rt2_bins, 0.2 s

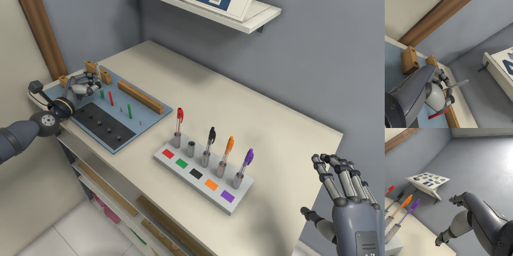R 541 -253 181, 67 61 -42, 31 28 91, 96, tips 15 -12 123, 21 106 124, 4 106 125, -13 107 122, -28 104 102. L 552 414 96, 95 -31 6, -31 -95 5, 0, tips 17 -35 107, 19 -54 108, 6 -44 64, -10 -43 57, -22 -41 52. Base. Camera 214 -182 553, 58 38 -72, 61 -79 8

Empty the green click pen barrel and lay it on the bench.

0 128 128 128 128 128 128 0 128 128 128 128 128 128 128 128 128 128 128 128 128 128 128 126 131 127 120 123 129 254 128 128 128 128 128 128 128 128 128 128 128 128 128 128 128 128 128 128
